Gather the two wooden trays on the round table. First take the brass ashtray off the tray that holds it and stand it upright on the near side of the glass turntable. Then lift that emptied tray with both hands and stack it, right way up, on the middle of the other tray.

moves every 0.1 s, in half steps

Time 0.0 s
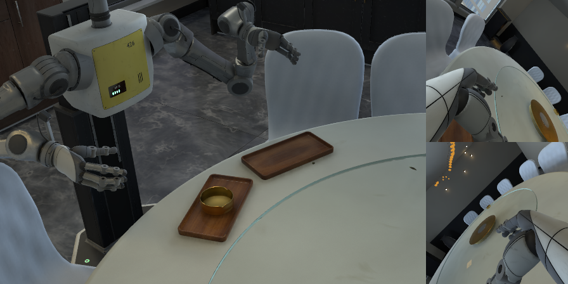C531 R428680534592523531530507405104t509490633i525612635m507613635r489613631e293683577 L540675671519524405406475475104t509510633i525388635m506387635r489387631e508733754

R500498502 L500498502
Rt500498500i500503499m500501500
Rt499491496i500512494m500507496r500503498
Rt498481490i500522486m500514491r500512493
Rt497476485i500525480m500522485r500520487
Rt498480487m500520484r500521484
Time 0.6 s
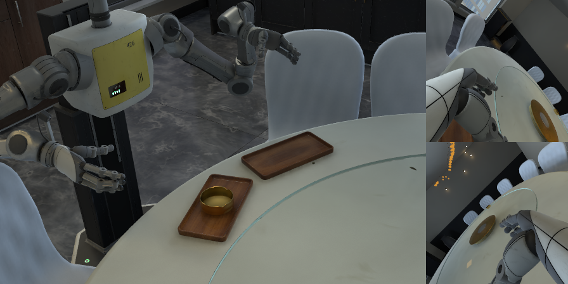C531 R428680534592523531530507405104t507472624i525632624m507626627r489624625e293683577 L540675671519525405406475475104t509510633i525388635m506387635r489387631e508733753

Rt499488491r500518484
Rt500495495i500505495m500509491
Rr500506494
hold
Re504520501
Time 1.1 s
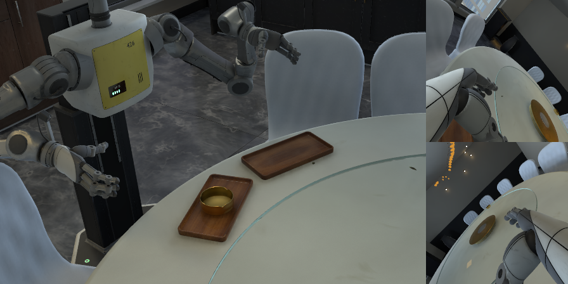C531 R428680534592523531530507405104t506461615i525643612m507643612r488643608e293683577 L540675671519525405406475475104t509510633i525388635m506387635r489387631e508733753

Re514554502
Re524584503
Re536602505
Re550610504
Re564614506
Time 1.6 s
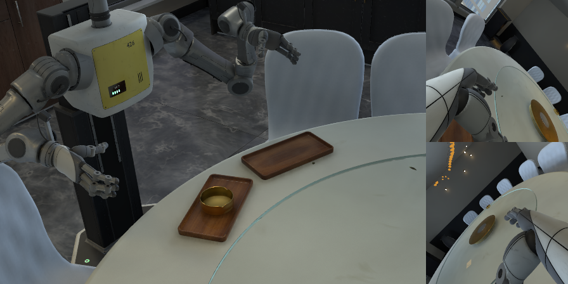C531 R427679534592523530530506405104t506461615i525643612m507643612r489643608e298700578 L540675671519524405406475475104t509510633i525388635m506387635r489387631e508732753

R498508498502500502500
L498496498
L496496498
R498496502
hold
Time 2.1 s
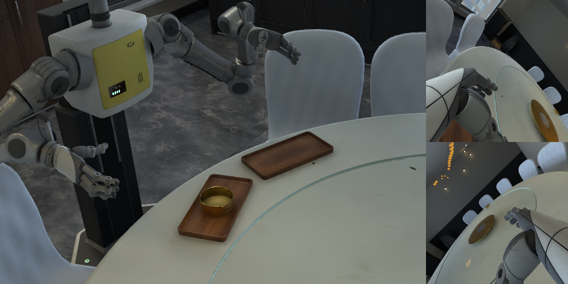C531 R428680533592524531530507405104t506461615i525643612m507643612r489643608e298700578 L540675671519525405406475475104t509510633i525388635m506387635r489387631e508733753

L499498504
Re484462498
Re472422494
Re471404494
Re483416494
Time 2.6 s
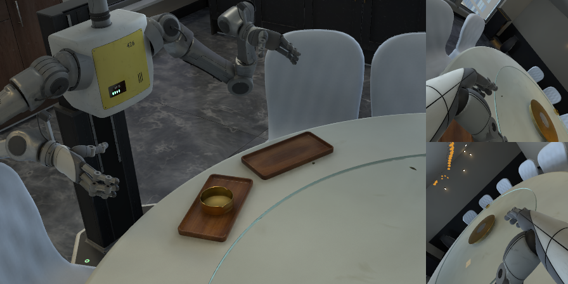C531 R427680534592524530530507405104t506461615i525643612m507643612r489643608e294687577 L540675671519525405406475475104t509510633i525388635m506387635r489387631e508733753

R500498502e486428496
Re495444495
Re496466498
hold
hold
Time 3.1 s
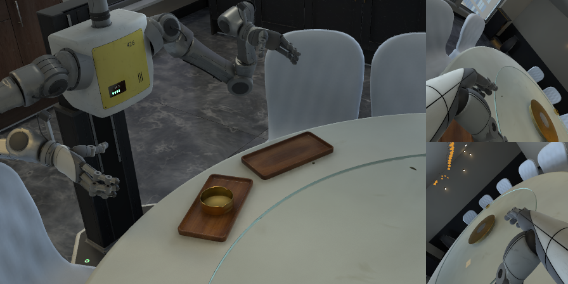C531 R428680534592524531530507405104t506461615i525643612m507643612r489643608e292675576 L540675671519525405406475475104t509510633i525388635m506387635r489387631e508733754

hold
R499498504498500500500
R503494508492496499500
R508488515484492496500
R515482522476488495500
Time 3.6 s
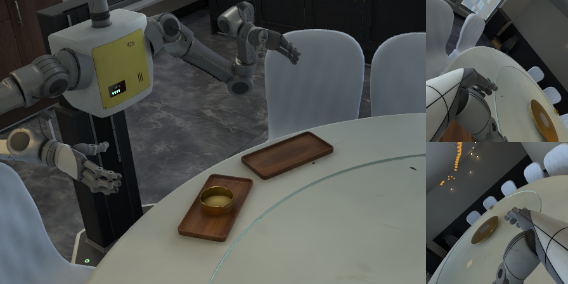C531 R429678535591525532533500406104t506461615i525643612m507643612r489643608e293677576 L540675671519525405406475475104t509510633i525388635m506387635r489387631e508733754

R522478531467484494500
R527474542454478494500
R531470554445474491500
R536470565435470490500
R538472578427466487500
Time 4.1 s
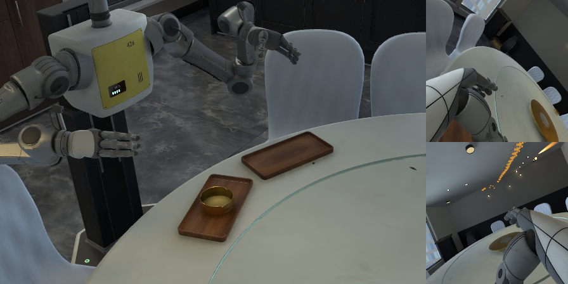C531 R437672548586536537550456426104t506461615i525643612m507643612r489643608e297683572 L540675671519525405406475475104t509510633i525388635m506387635r489387631e508733754

R541476592417464483500
R543482604410462480500e553540466
R541490616400458477500e561540464
R540502628392454474500e568534460
R537514634389452469500e576530457
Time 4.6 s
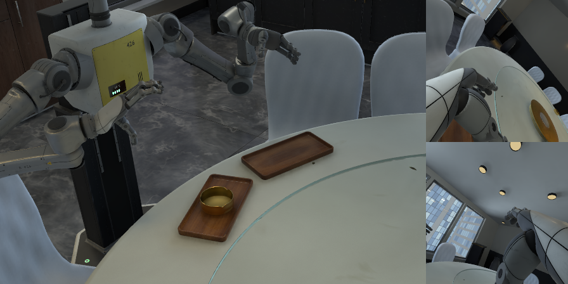C531 R448671577582549529549413507104t506461615i525643612m507643612r489643608e310692564 L540675671519525405406475475104t509510633i525388635m506387635r489387631e508732754

R535528638384448465500e587526455
R531542637380444462500e593520454
R525556632376440458500e603506453
R521572622375436456500e607496453
R519582605375432454500
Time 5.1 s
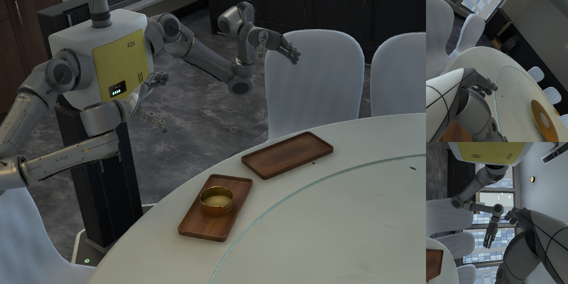C531 R455685609589541520494468595104t506461615i525643612m507643612r489643608e334696553 L540675671519525405406475475104t509510633i525388635m506387635r489387631e508733753

R517592587375428454500
R516596567377424456500e619468465
R517596541378422460500e617452469
R520592515380422464500e616440475
R523584491383422471500e613434480
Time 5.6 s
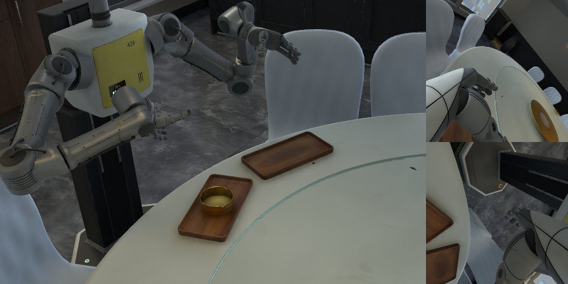C531 R460710621585536539448572546104t506461615i525643612m507643612r489643608e362688545 L540675671519525405406475475104t509510633i525388635m506387635r489387631e508732754

R526572471386424477500e608432488
R532554452389430484500e602426493
R536536438395436488500e595422502
R539516430400442495500e586422505
R540500428405450498500e579424510
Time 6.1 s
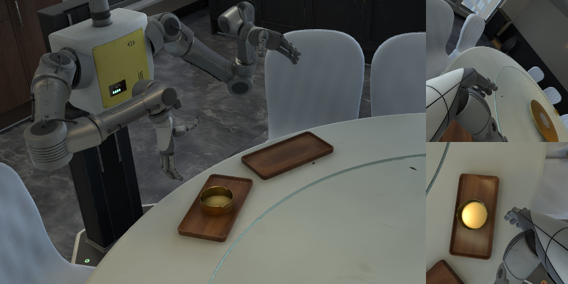C531 R469722607566565538465572440104t506461615i525643612m507643612r489643608e385669544 L540675671519525405406475475104t509510633i525388635m506387635r489387631e508732754

R540486428411458501500e573430515
R537474432419466502500e562436518
R532466440429474503500e550440517
R527462449439480502500
R523462459449484502500
